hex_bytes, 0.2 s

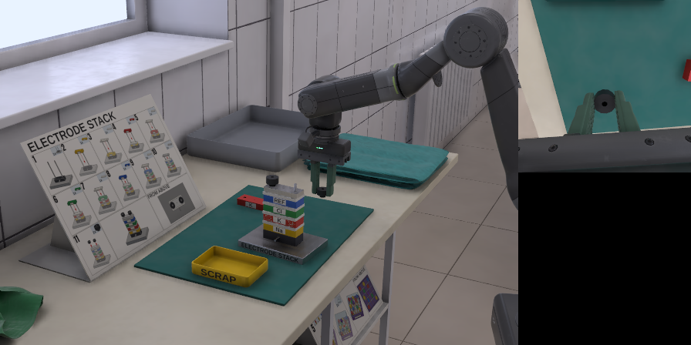R 146 660 1635, 0 100 0, -88 0 47, 24. Camera 739, 0 35 94, 100 0 0

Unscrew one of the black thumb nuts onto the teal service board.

7B380E8EE80D8118B6D45
